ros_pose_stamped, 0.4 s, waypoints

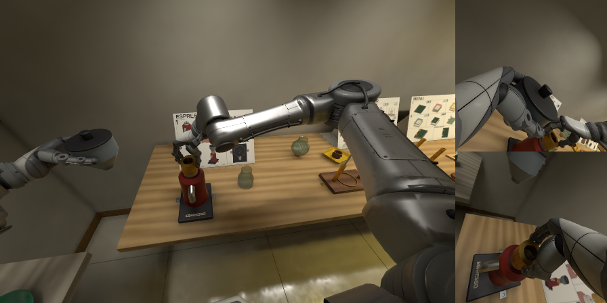R 564 31 226, -1 0 -100, 63 78 -1, 51, tips 13 17 134, 26 85 135, 7 84 135, -11 47 60. L 563 280 338, 15 -98 -15, -99 -15 0, 98, tips 9 6 133, 26 -109 135, 7 -107 135, -11 -107 132. Base. Head -13 39. Camera 138 -17 608, 76 -17 -63, -22 -98 0
right_pose: {position: {x: 0.5641, y: 0.0315, z: 0.2258}, orientation: {x: -0.333, y: -0.943, z: 0.004, w: 0.005}}
right_gripper: {position: 0.0512}
right_thumb: {thumb_x: 0.0131, thumb_y: 0.0168, thumb_z: 0.1339}
right_index: {index_x: 0.0262, index_y: 0.0845, index_z: 0.1352}
right_middle: {middle_x: 0.0070, middle_y: 0.0840, middle_z: 0.1350}
right_ring: {ring_x: -0.0108, ring_y: 0.0466, ring_z: 0.0603}
left_pose: {position: {x: 0.5634, y: 0.2802, z: 0.3378}, orientation: {x: 0.575, y: -0.493, z: 0.496, w: 0.425}}
left_gripper: {position: 0.0977}
left_thumb: {thumb_x: 0.0094, thumb_y: 0.0061, thumb_z: 0.1334}
left_index: {index_x: 0.0261, index_y: -0.1088, index_z: 0.1348}
left_middle: {middle_x: 0.0071, middle_y: -0.1069, middle_z: 0.1354}
left_ring: {ring_x: -0.0106, ring_y: -0.1067, ring_z: 0.1320}
base: {forward: 0.0000, left: 0.0000, turn_left: 0.000}
head: {pan: -0.220, tilt: 0.682}

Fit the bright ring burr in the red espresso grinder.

right_pose: {position: {x: 0.5630, y: 0.0318, z: 0.2248}, orientation: {x: -0.689, y: -0.725, z: 0.002, w: 0.001}}
right_gripper: {position: 0.0364}
right_thumb: {thumb_x: 0.0150, thumb_y: 0.0497, thumb_z: 0.1259}
right_index: {index_x: 0.0243, index_y: 0.0683, index_z: 0.1325}
right_middle: {middle_x: 0.0068, middle_y: 0.0678, middle_z: 0.1310}
right_ring: {ring_x: -0.0107, ring_y: 0.0460, ring_z: 0.0604}
left_pose: {position: {x: 0.5632, y: 0.2804, z: 0.3381}, orientation: {x: 0.575, y: -0.493, z: 0.496, w: 0.425}}
left_gripper: {position: 0.0828}
left_thumb: {thumb_x: 0.0054, thumb_y: -0.0379, thumb_z: 0.1334}
left_index: {index_x: 0.0249, index_y: -0.0895, index_z: 0.1378}
left_middle: {middle_x: 0.0060, middle_y: -0.0885, middle_z: 0.1345}
left_ring: {ring_x: -0.0099, ring_y: -0.1014, ring_z: 0.1326}
base: {forward: 0.0000, left: 0.0002, turn_left: 0.000}
